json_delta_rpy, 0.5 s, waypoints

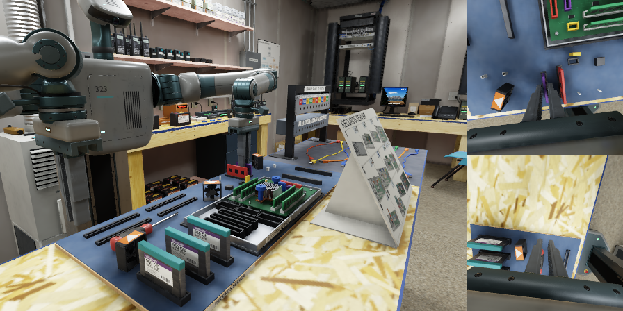R 509 -305 108, 0 0 -100, -100 -5 0, 13. L 419 290 55, 0 0 -100, 6 -100 0, 13. Camera 993 -475 325, -61 75 -24, 78 63 0

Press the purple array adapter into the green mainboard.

{"right": {"position": {"x": -0.2, "y": -0.2, "z": -0.2}, "rotation": {"roll": 0.1, "pitch": 0.0, "yaw": 0.0}}, "left": {"position": {"x": -0.6, "y": -0.1, "z": -6.3}, "rotation": {"roll": 0.5, "pitch": -0.1, "yaw": 0.0}, "grip": 0.00}}
